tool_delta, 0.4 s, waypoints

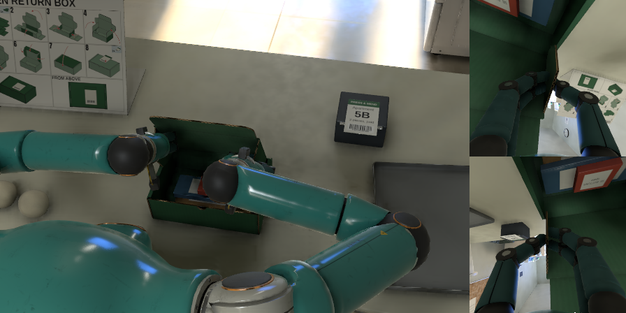R -14 904 777, 21 66 72, -95 -5 32, 0, tips 0 -9 144, 12 6 145, -12 5 145. L -217 895 840, 6 67 74, -99 15 -5, 0, tips 0 9 144, 12 -5 143, -12 -8 145. Base. Camera 1061, -4 75 66, 100 6 0

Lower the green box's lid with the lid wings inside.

R530498506497474501500t500514493i500489495m500490496 L525508502507474496500t500485493i500506497m500512495 B500500500
